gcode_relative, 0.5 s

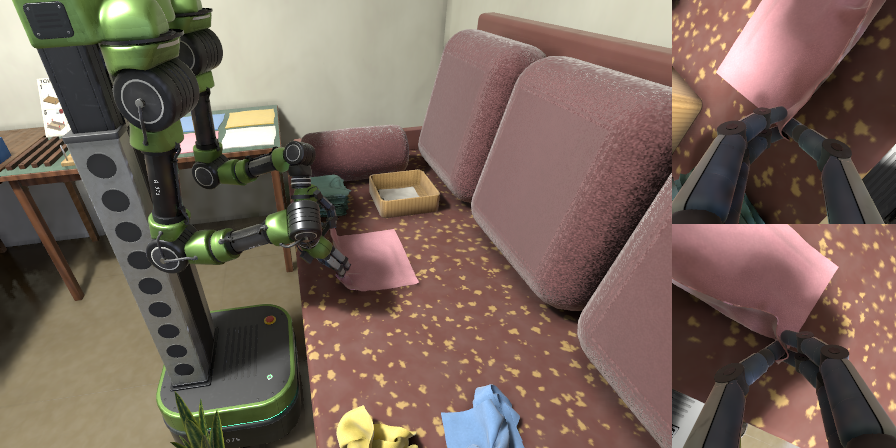R 412 -223 769, 55 7 -83, 57 -76 32, 0, tips 0 -6 145, 12 5 148, -12 2 147. L 409 3 768, 54 -21 -82, -76 -54 -36, 0, tips 0 4 145, 12 -5 147, -12 -3 146. Base. Camera 322 -1043 1454, 9 83 -55, 99 -14 -5

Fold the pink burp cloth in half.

T1 G91 G1 X48.6 Y-2.0 Z12.8 A0.3 B0.9 C-1.4 S0.0
T2 G91 G1 X50.0 Y3.7 Z13.0 A2.6 B2.5 C-0.9 S0.0
